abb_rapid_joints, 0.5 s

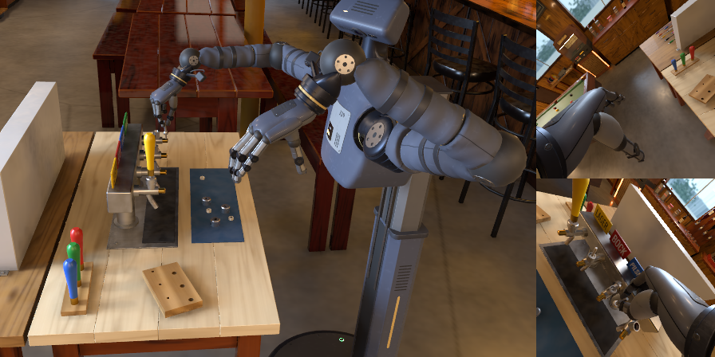R joints 73 79 -74 91 97 -54 -16, 545 -450 252, 0 0 -100, 92 40 0, 0, tips 15 38 124, 17 55 125, 7 45 64, -10 43 57, -22 42 51. L joints 28 110 6 107 108 -80 18, 402 440 529, 0 0 -100, -100 0 0, 96, tips 15 12 123, 21 -106 124, 4 -106 125, -13 -107 122, -28 -104 102. Torso joints 770. Base. Camera 609 1285 969, -21 -86 -47, -98 20 6
T_ROB_R: MoveAbsJ [73.0,79.3,-73.6,90.6,96.7,-54.0,-16.1], vmax, fine, tool0;
T_ROB_R: g_MoveTo 0.0;
T_ROB_R: Set_thumb [15.5,38.1,124.0];
T_ROB_R: Set_index [16.7,55.2,125.2];
T_ROB_R: Set_middle [6.8,44.9,63.7];
T_ROB_R: Set_ring [-10.0,42.9,56.7];
T_ROB_R: Set_little [-21.9,41.7,51.4];
T_ROB_L: MoveAbsJ [27.6,110.5,5.9,107.1,108.3,-80.4,18.4], vmax, fine, tool0;
T_ROB_L: g_MoveTo 96.0;
T_ROB_L: Set_thumb [15.0,12.0,123.1];
T_ROB_L: Set_index [21.1,-105.6,124.2];
T_ROB_L: Set_middle [4.0,-106.2,125.3];
T_ROB_L: Set_ring [-12.6,-106.9,121.5];
T_ROB_L: Set_little [-28.1,-104.4,102.2];
Set_torso [770.1];
Set_base [0.0,0.0,0.0];

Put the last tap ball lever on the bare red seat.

T_ROB_R: MoveAbsJ [73.7,73.5,-69.4,67.1,104.0,-61.6,-35.4], vmax, fine, tool0;
T_ROB_R: Set_thumb [17.2,49.0,120.1];
T_ROB_R: Set_index [18.2,44.3,121.4];
T_ROB_R: Set_ring [-9.9,43.0,56.2];
T_ROB_R: Set_little [-21.5,41.9,51.2];
T_ROB_L: MoveAbsJ [27.8,110.4,5.8,107.1,108.3,-80.5,18.3], vmax, fine, tool0;
